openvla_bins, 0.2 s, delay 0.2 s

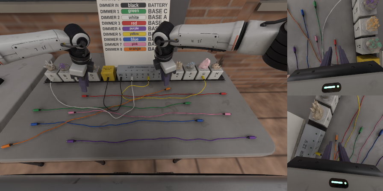R 113 -77 592, 18 48 86, 30 81 -51, 26. L -296 -43 566, -29 59 75, -5 -79 61, 26. Base. Head 0 53. Camera 506, 0 -61 -79

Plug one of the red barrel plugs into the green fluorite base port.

128 128 128 128 128 128 51 119 136 139 128 129 130 52 128 128 128 128 128
